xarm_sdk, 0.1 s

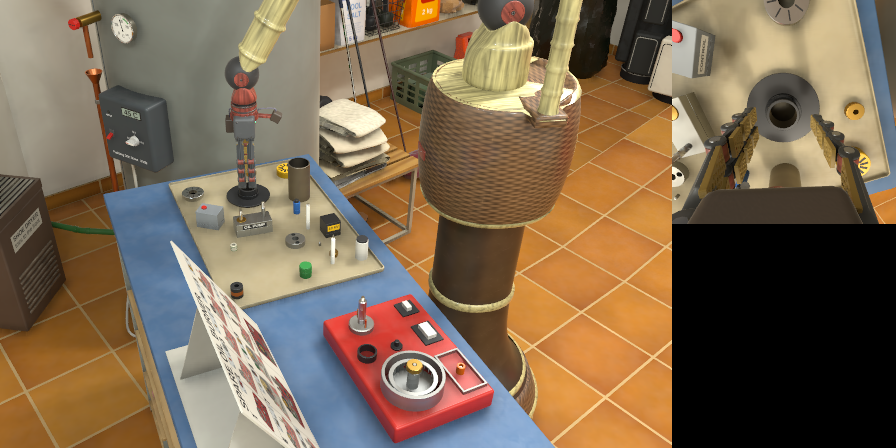R 655 -48 78, 0 0 -100, -7 -100 0, 68. Base. Camera 685 1513 997, -14 -81 -57, -99 15 2
arm.set_servo_cartesian([655.3, -47.5, 78.1, -179.9, -0.3, -4.1])
arm.set_gripper_position(436)
base.move(0.0, 0.0, 0.0)

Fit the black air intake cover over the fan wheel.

arm.set_servo_cartesian([656.0, -47.2, 59.9, -179.9, -0.2, -4.1])
base.move(0.1, 0.0, 0.0)
